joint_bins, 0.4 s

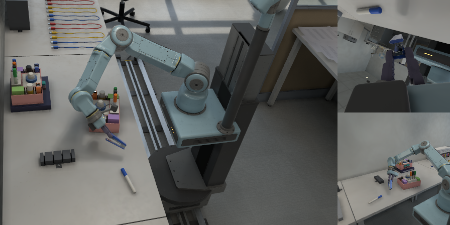R joints 24 67 59 92 -31 78 6, 506 197 113, -57 51 -64, -17 -84 -52, 19. Torso joints 477. Base. Camera 774 1285 1313, -32 -67 -67, -95 28 16

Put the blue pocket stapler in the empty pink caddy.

159 110 157 152 100 102 71 2 128 128 128 128
